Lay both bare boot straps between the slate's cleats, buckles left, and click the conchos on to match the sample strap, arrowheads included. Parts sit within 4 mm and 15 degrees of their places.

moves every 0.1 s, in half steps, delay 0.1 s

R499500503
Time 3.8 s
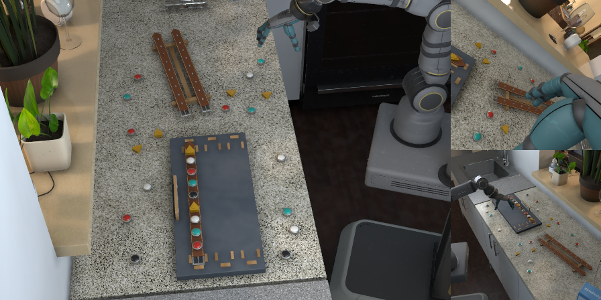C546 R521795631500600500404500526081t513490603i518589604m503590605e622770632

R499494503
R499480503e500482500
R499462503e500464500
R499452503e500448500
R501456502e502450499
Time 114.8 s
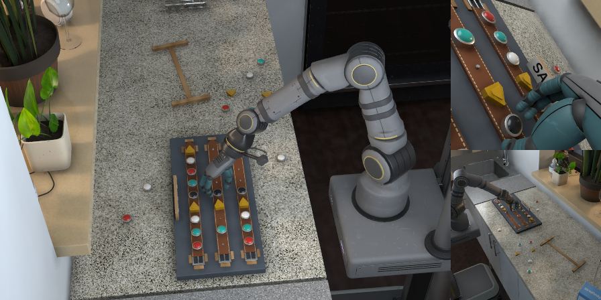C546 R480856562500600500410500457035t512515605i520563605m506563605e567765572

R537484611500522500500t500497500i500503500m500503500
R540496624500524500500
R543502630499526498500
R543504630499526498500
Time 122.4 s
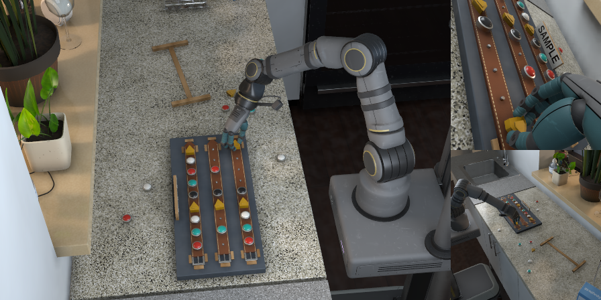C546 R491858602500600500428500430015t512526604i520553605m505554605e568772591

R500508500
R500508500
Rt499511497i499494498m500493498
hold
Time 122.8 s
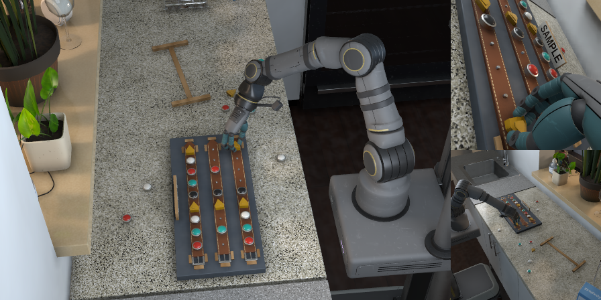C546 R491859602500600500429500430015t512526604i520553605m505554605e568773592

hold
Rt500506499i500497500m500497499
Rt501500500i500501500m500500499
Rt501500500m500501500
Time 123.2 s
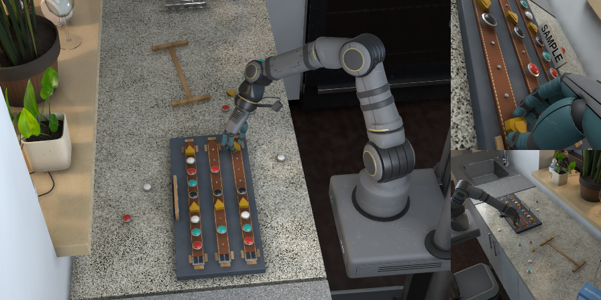C546 R491859602500600500429500430015t511525604i520552605m505554605e568773592

R500500500t501499500i500502500m500502500
Rt500498499i500503500m500502500
Rt500497500i500503500m500503500
Rt500493500i500508500m500507500
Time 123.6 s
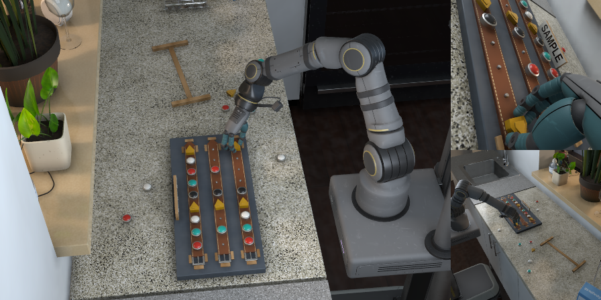C546 R492859602500600500429500430019t512524604i520555605m505557605e568773592

Rm500505500
Rt501495500
R499490503t501496500i500503500m500502500
R500474509500504500500
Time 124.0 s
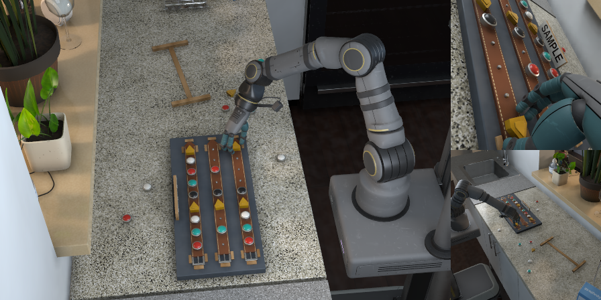C546 R492859602500600500429500430031t512518604i520562605m505562605e568773592

R502464530500512500500t500497500i500503500m500503500
R507466560500524500500
R511478589500536500500t500497500i500503500m500503500
R513490606500544500500
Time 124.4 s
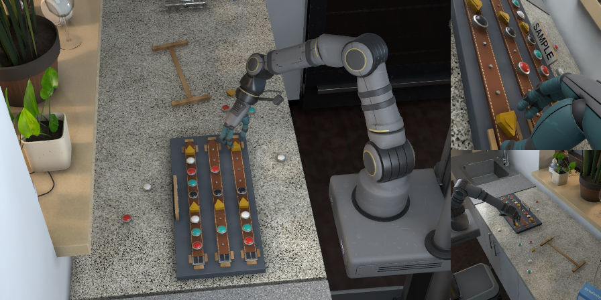C546 R492854607500600500425500434038t513514604i520565605m505565605e569772590

R513502612500548500500
R512508615500548500500
R512510615502548499500
R515510616502548499500
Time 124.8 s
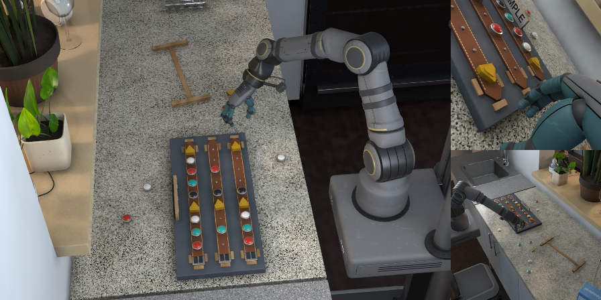C546 R494854625500600500410500457042t513512604i520567605m505567605e570773594

R515510616502548499500
R515510616501548502500
R514512614501548502500
R514512614503548501500
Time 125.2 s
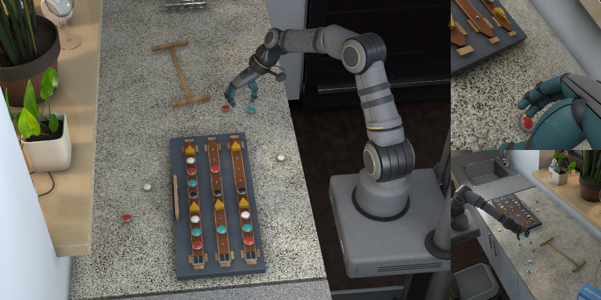C546 R497856646501600500401501484042t513512604i520567605m505567605e570778599

R514512614502548499500
R512510615502548499500
R513510612500546500500
R512510611502546499500
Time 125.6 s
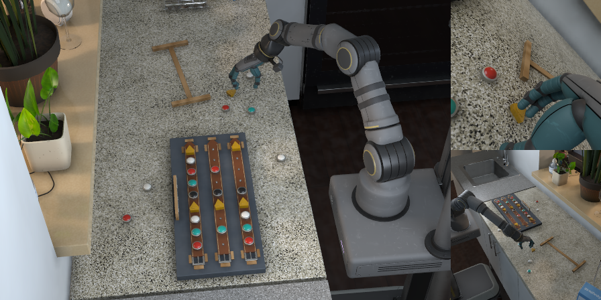C546 R500858666501600500401501513042t513512604i520567605m505567605e567784605

R510510596503540501500
R507510574503532501500
R505506546503520501500
hold
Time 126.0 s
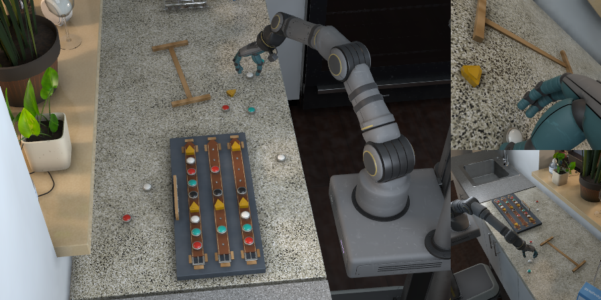C546 R502859682501600499406501535042t513512604i520567605m505567605e563793610

hold
R498500501
R497500499500500500500
hold
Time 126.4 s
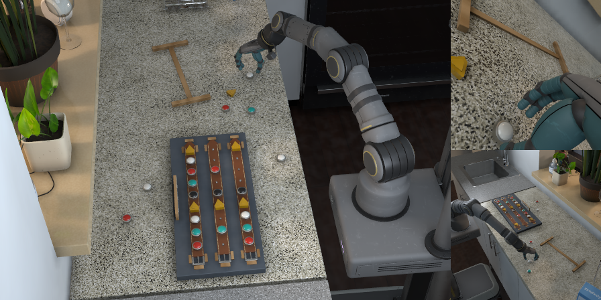C546 R502860686500600500409500541042t513512604i520567605m505567605e563795611

hold
R501510497
R502520495500502500500t500502500i500498500m500498500
R502526495t500505500
R500526496t500503500
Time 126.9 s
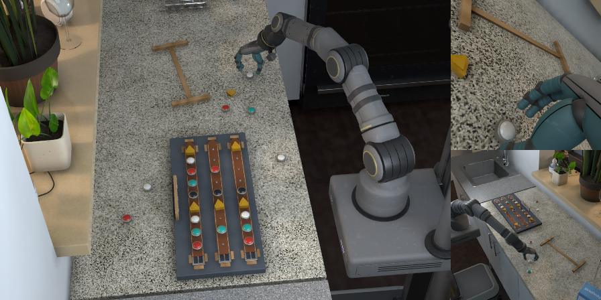C546 R502862686500600500409500541042t513512604i520567605m505567605e563795611

R499520498t500507500i500493500m500494500
R500516500t500511500i500488500m500488500
R500508500t500511500i500488500m500488500
Rt501500500i500499500m500499500
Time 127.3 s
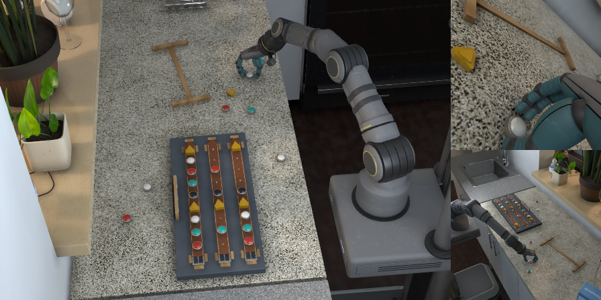C546 R502865686500600500409500542027t513520604i520559605m505560605e563796611

Rt500504499i499498499m500499499
Rt501510497i499496498m500497498
Rt501512497i499494499m500494498
R497498497i499495499
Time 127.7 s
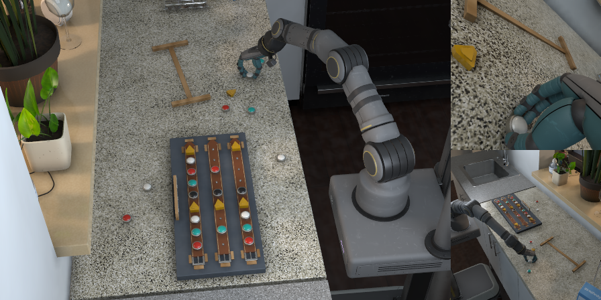C546 R503866686500600500409500542019t513524604i520555605m505556605e563796611

R495490489500498500500t501511497i499494499m500494498
R491478475t501512497i499493498
R485468447500494500500
R478464416500490500500
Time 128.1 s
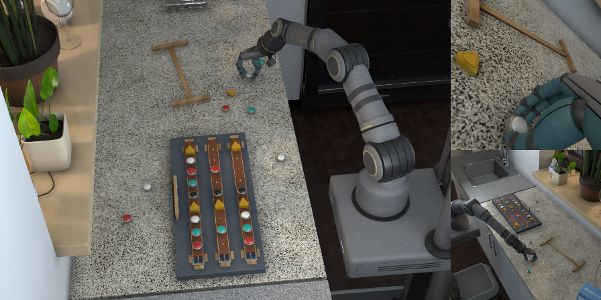C546 R502864683500600500409500541018t513524604i520555605m505555605e563794611

R470468389500488500500
R465474373500486500500
R463480368500486500500
R461484364497486499500
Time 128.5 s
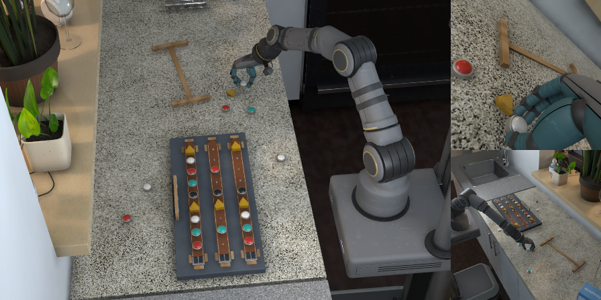C546 R497859665500600501406500534018t513524604i520555605m505555605e565782602

R462484366497486499500
R462486366497486499500
R464484367500484500500
R464486365500484500500
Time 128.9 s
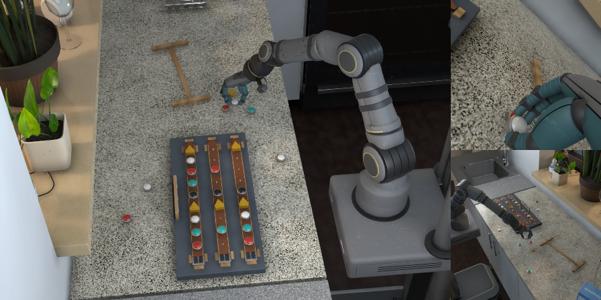C546 R490856641500600500404500527018t513524604i520555605m505555605e566773591

R464484365499484498500
R462486366499486498500
R463488368499486498500
R463492368498486501500
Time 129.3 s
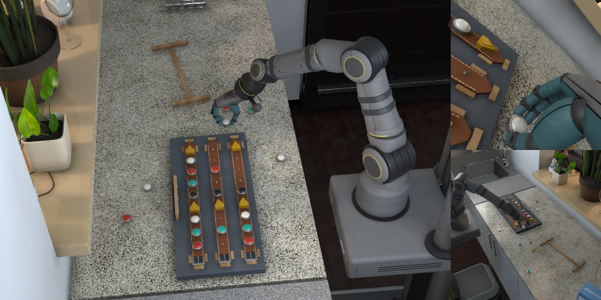C546 R484854618500600501402500518018t513524604i520555605m505555605e567767581

R466502375498486501500t500512496
R468512385498488501500
R476520412500490500500
R483520442
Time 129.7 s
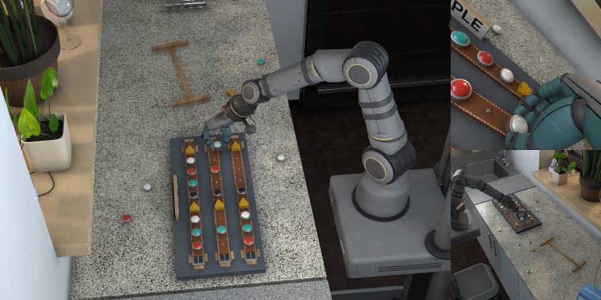C546 R478854597500600500400500510018t512524604i520555605m505555605e566765573

R491516471
R495508489497498499500
hold
hold
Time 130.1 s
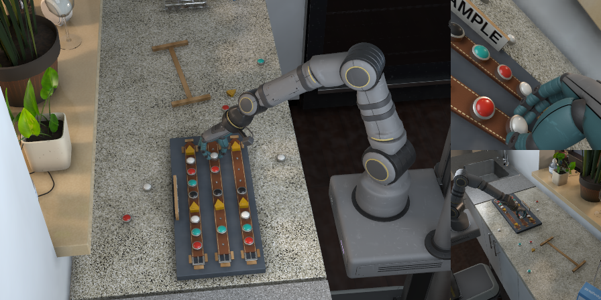C546 R477857591500600500400500508018t512524604i520555605m505555605e565765572

R500500500500500500500
hold
hold
R498502501
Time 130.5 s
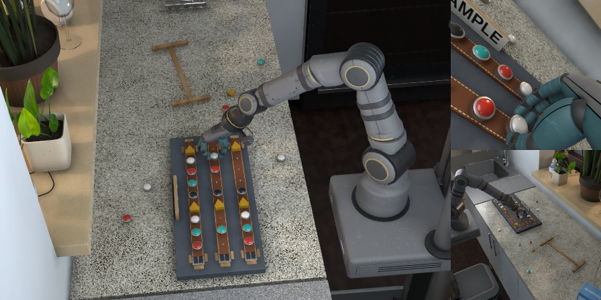C546 R477857591500600499400500508018t512524604i520555605m505555605e564765572

R498508501503500501500
R498510501
R500510500
R499508498
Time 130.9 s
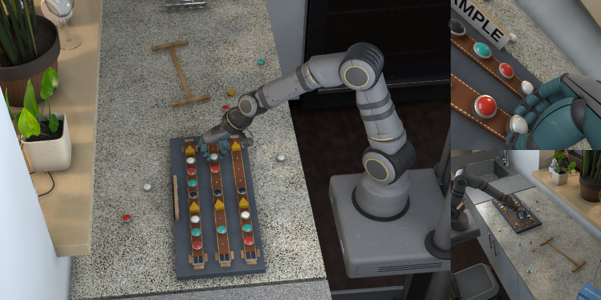C546 R477858591500600501400500508018t512524604i520555605m505555605e564766572

R500508500
hold
hold
hold
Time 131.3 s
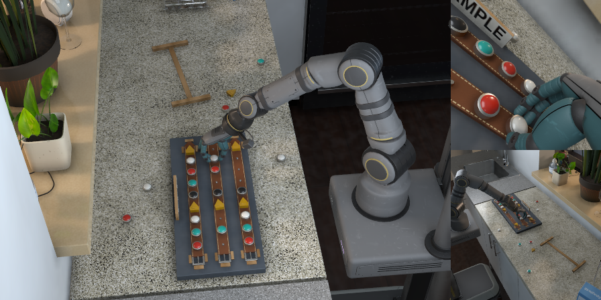C546 R477859591500600501400500508018t512524604i520555605m505555605e564766573

Rt501509498i500496499m500496499
Rt500503500i500499500m500499500
R498498501t500499500i500501500m500501500
Rt500499500i500501500m500501500
